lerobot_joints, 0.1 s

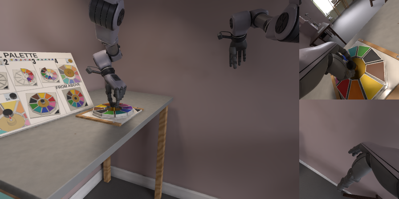R joints 4 -2 105 162 72 -171, 505 -191 241, 0 -17 -99, 98 -22 4, 96, tips 15 -12 123, 26 105 124, 5 106 125, -16 106 122, -40 102 103. L joints 9 20 58 47 -95 -136, 307 376 48, 0 1 -100, 52 86 1, 14, tips 15 -27 124, 22 -67 125, 5 -44 63, -12 -43 56, -28 -39 51. Torso joints 717. Base. Camera -475 128 286, 96 10 -25, 12 -99 5
{"right_j1.pos": 3.6, "right_j2.pos": -2.4, "right_j3.pos": 105.2, "right_j4.pos": 161.8, "right_j5.pos": 71.8, "right_j6.pos": -171.1, "right_grip.pos": 100, "right_thumb_x.pos": 15.0, "right_thumb_y.pos": -12.1, "right_thumb_z.pos": 123.1, "right_index_x.pos": 25.9, "right_index_y.pos": 105.4, "right_index_z.pos": 124.4, "right_middle_x.pos": 5.0, "right_middle_y.pos": 106.3, "right_middle_z.pos": 125.3, "right_ring_x.pos": -16.1, "right_ring_y.pos": 106.2, "right_ring_z.pos": 121.7, "right_little_x.pos": -39.7, "right_little_y.pos": 102.0, "right_little_z.pos": 103.2, "left_j1.pos": 9.2, "left_j2.pos": 19.7, "left_j3.pos": 58.3, "left_j4.pos": 47.1, "left_j5.pos": -95.4, "left_j6.pos": -135.6, "left_grip.pos": 15, "left_thumb_x.pos": 14.6, "left_thumb_y.pos": -26.8, "left_thumb_z.pos": 123.6, "left_index_x.pos": 22.3, "left_index_y.pos": -67.1, "left_index_z.pos": 124.8, "left_middle_x.pos": 5.0, "left_middle_y.pos": -44.5, "left_middle_z.pos": 62.7, "left_ring_x.pos": -11.8, "left_ring_y.pos": -42.7, "left_ring_z.pos": 55.7, "left_little_x.pos": -27.6, "left_little_y.pos": -39.3, "left_little_z.pos": 50.8, "t1.pos": 716.5, "forward.pos": 0.0, "left.pos": 0.0, "turn_left.pos": 0.0}

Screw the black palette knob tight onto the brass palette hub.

{"right_j1.pos": 3.5, "right_j2.pos": -2.5, "right_j3.pos": 105.2, "right_j4.pos": 161.7, "right_j5.pos": 71.8, "right_j6.pos": -171.1, "right_grip.pos": 100, "right_thumb_x.pos": 15.0, "right_thumb_y.pos": -12.0, "right_thumb_z.pos": 123.1, "right_index_x.pos": 25.9, "right_index_y.pos": 105.4, "right_index_z.pos": 124.4, "right_middle_x.pos": 5.0, "right_middle_y.pos": 106.3, "right_middle_z.pos": 125.3, "right_ring_x.pos": -16.1, "right_ring_y.pos": 106.2, "right_ring_z.pos": 121.8, "right_little_x.pos": -39.7, "right_little_y.pos": 102.0, "right_little_z.pos": 103.2, "left_j1.pos": 0.6, "left_j2.pos": 25.4, "left_j3.pos": 67.3, "left_j4.pos": 63.4, "left_j5.pos": -81.9, "left_j6.pos": -112.4, "left_grip.pos": 17, "left_thumb_x.pos": 15.4, "left_thumb_y.pos": -24.9, "left_thumb_z.pos": 123.8, "left_index_x.pos": 22.3, "left_index_y.pos": -68.9, "left_index_z.pos": 125.0, "left_middle_x.pos": 5.0, "left_middle_y.pos": -44.5, "left_middle_z.pos": 62.6, "left_ring_x.pos": -11.6, "left_ring_y.pos": -42.7, "left_ring_z.pos": 55.6, "left_little_x.pos": -27.7, "left_little_y.pos": -38.8, "left_little_z.pos": 50.7, "t1.pos": 716.5, "forward.pos": 0.0, "left.pos": 0.0, "turn_left.pos": 0.0}
